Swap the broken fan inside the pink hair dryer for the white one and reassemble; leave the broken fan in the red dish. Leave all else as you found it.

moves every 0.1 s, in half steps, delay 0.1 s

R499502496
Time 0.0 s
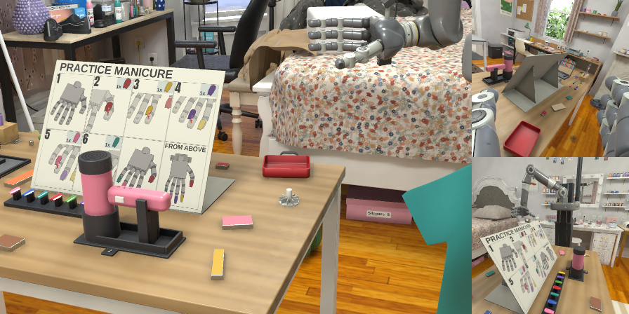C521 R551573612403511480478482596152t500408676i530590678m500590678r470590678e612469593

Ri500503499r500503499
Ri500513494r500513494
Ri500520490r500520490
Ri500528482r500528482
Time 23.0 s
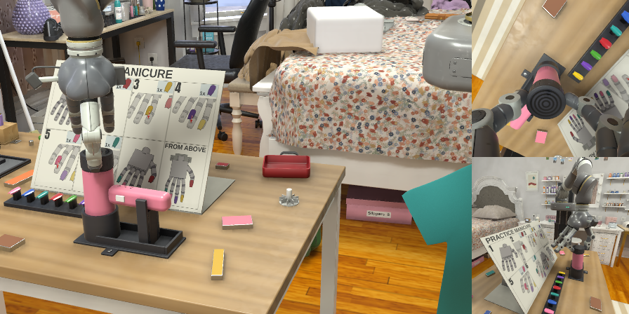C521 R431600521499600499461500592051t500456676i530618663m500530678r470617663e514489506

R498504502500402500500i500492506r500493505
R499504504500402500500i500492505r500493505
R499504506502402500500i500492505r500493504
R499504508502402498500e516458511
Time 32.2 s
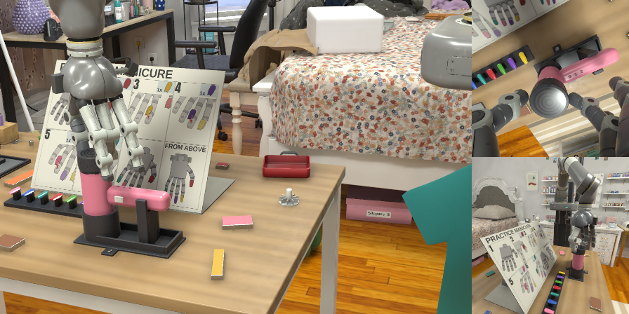C521 R432600519499600501565501424066t500452676i530599674m500541679r470599674e515486528

R493470497t500501500i500519487m500504500r500519488
R495454497t500501500m500499500r500513491
R495454497i500508493r500509493
R495466497t500501500i500505496m500499500r500504496
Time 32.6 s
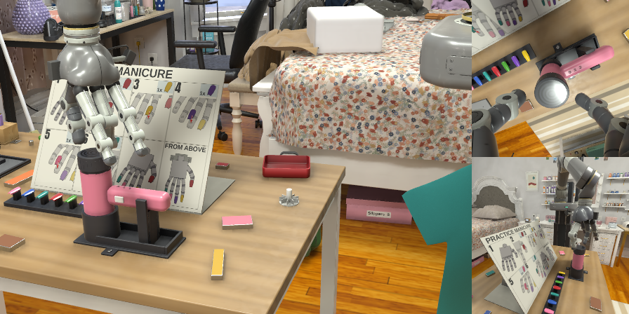C521 R431592520498600501565501424074t500451676i530621660m500548678r470622660e517481528

R493484495500528498500t500502500i500503498m500497500
R493498495500570498500t500506499i500498502m500492499r500500499
R495504495502596498500t500502500i500499501m500496500r500503497
R495502495502604498500t500500501i500500499m500501500r500505496
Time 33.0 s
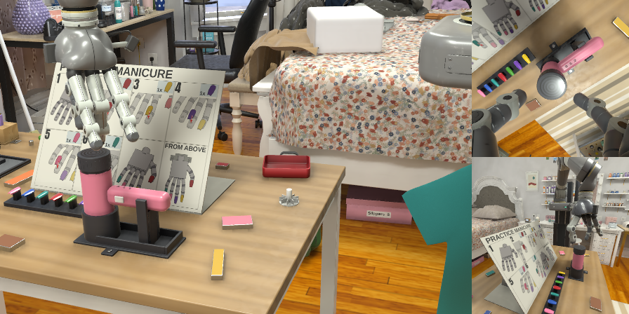C521 R431588520499600500534501406066t500453675i530623659m500543678r470619662e517480523

R495502495500606500500t500498501i500505496r500505496
R495504495500604500500t500499500r500505496
R493504497500604500500r500504497
R494504499500604500500i500501499
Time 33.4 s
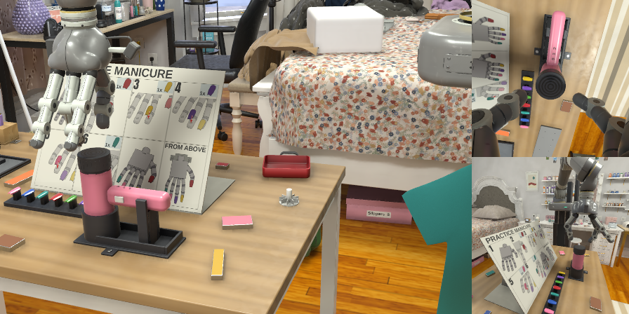C521 R431588519500600501464501407069t500452676i530624658m500545678r470623659e517479519

R494504501500604498500
R494504501500604498500
R494506503500604500500
R495506505500604500500e515470483
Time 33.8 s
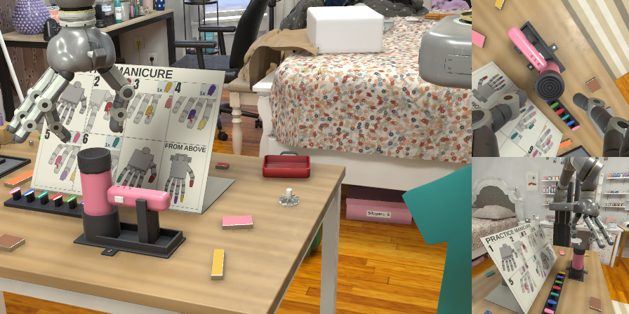C521 R431588518501600501404501472070t500453676i530625657m500545678r470625657e517481513

R493504505498604500500
R491504508498604500500
R494506509500602500500
R494504509500602500500
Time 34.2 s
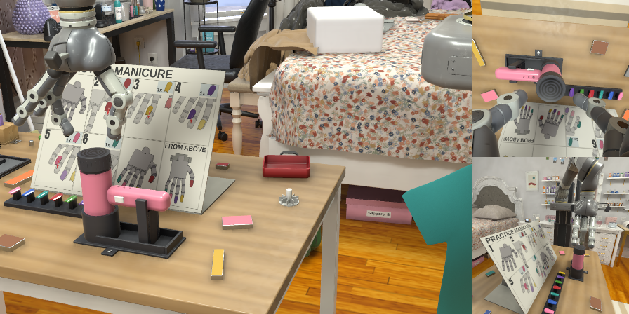C521 R431588518501600500414501550070t500453676i530625657m500545678r470625657e517482508

R493504507498604500500
R493504507498604500500
R493504507500574500500
R492504501500530500500
